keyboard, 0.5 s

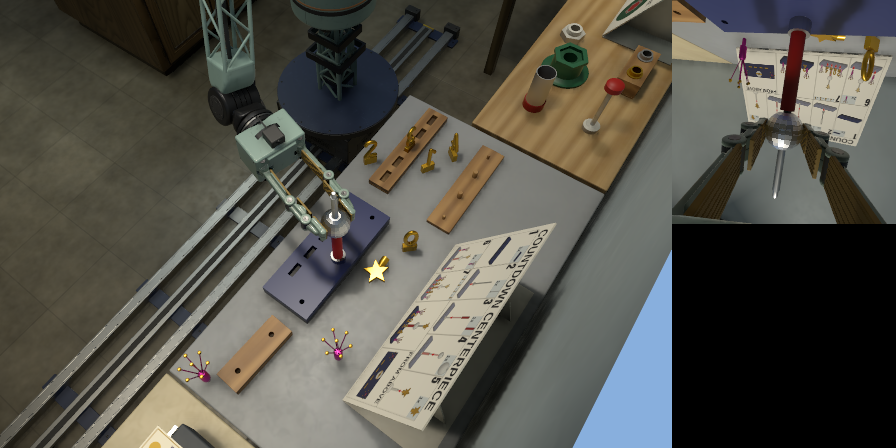R -40 884 503, 61 10 -79, 79 1 61, 54. Base. Camera 1077, -3 87 48, 100 4 0

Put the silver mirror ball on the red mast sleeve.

> f3 z17
